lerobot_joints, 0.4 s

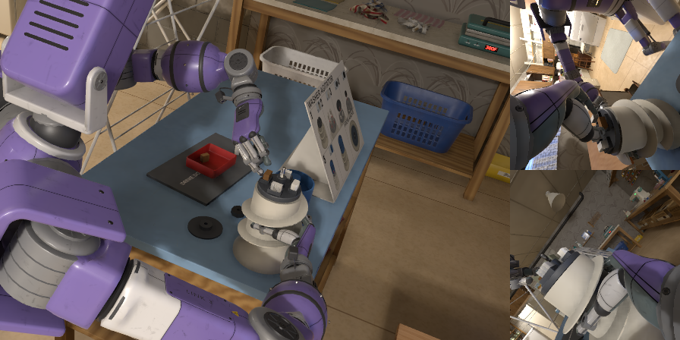R joints 93 25 -97 71 -141 -30 -65, 570 104 116, -25 97 -2, 96 25 9, 96, tips 14 -15 122, 21 105 124, 4 101 127, -13 118 115. L joints 109 57 -71 93 130 -72 -116, 529 148 228, 49 -45 -75, 68 73 0, 17, tips 15 -24 124, 15 -69 126, 6 -43 74, -10 -40 66. Torso joints 399. Base. Camera 37 -702 807, 42 75 -52, 91 -39 17
{"right_j1.pos": 92.8, "right_j2.pos": 24.8, "right_j3.pos": -96.8, "right_j4.pos": 71.2, "right_j5.pos": -140.8, "right_j6.pos": -30.4, "right_j7.pos": -65.1, "right_grip.pos": 100, "right_thumb_x.pos": 14.1, "right_thumb_y.pos": -15.0, "right_thumb_z.pos": 121.9, "right_index_x.pos": 20.8, "right_index_y.pos": 105.5, "right_index_z.pos": 124.3, "right_middle_x.pos": 3.9, "right_middle_y.pos": 101.4, "right_middle_z.pos": 126.9, "right_ring_x.pos": -12.5, "right_ring_y.pos": 117.6, "right_ring_z.pos": 115.2, "left_j1.pos": 109.4, "left_j2.pos": 57.0, "left_j3.pos": -70.7, "left_j4.pos": 92.7, "left_j5.pos": 130.2, "left_j6.pos": -72.3, "left_j7.pos": -115.7, "left_grip.pos": 18, "left_thumb_x.pos": 15.0, "left_thumb_y.pos": -24.0, "left_thumb_z.pos": 124.4, "left_index_x.pos": 15.4, "left_index_y.pos": -68.7, "left_index_z.pos": 125.6, "left_middle_x.pos": 6.4, "left_middle_y.pos": -43.2, "left_middle_z.pos": 74.3, "left_ring_x.pos": -9.7, "left_ring_y.pos": -40.2, "left_ring_z.pos": 65.7, "t1.pos": 398.6, "forward.pos": 0.0, "left.pos": 0.0, "turn_left.pos": 0.0}

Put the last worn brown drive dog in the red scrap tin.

{"right_j1.pos": 92.7, "right_j2.pos": 24.7, "right_j3.pos": -96.7, "right_j4.pos": 71.1, "right_j5.pos": -140.9, "right_j6.pos": -30.5, "right_j7.pos": -65.3, "right_grip.pos": 92, "right_thumb_x.pos": 11.4, "right_thumb_y.pos": 15.2, "right_thumb_z.pos": 126.9, "right_index_x.pos": 20.6, "right_index_y.pos": 96.1, "right_index_z.pos": 127.4, "right_middle_x.pos": 3.8, "right_middle_y.pos": 89.3, "right_middle_z.pos": 127.6, "right_ring_x.pos": -11.9, "right_ring_y.pos": 112.8, "right_ring_z.pos": 117.1, "left_j1.pos": 109.6, "left_j2.pos": 55.4, "left_j3.pos": -73.3, "left_j4.pos": 91.2, "left_j5.pos": 130.1, "left_j6.pos": -70.3, "left_j7.pos": -117.2, "left_grip.pos": 7, "left_thumb_x.pos": 15.0, "left_thumb_y.pos": -30.4, "left_thumb_z.pos": 124.4, "left_index_x.pos": 15.4, "left_index_y.pos": -59.3, "left_index_z.pos": 125.7, "left_middle_x.pos": 6.4, "left_middle_y.pos": -43.2, "left_middle_z.pos": 73.6, "left_ring_x.pos": -9.8, "left_ring_y.pos": -40.2, "left_ring_z.pos": 65.7, "t1.pos": 398.7, "forward.pos": 0.0, "left.pos": 0.0, "turn_left.pos": 0.0}
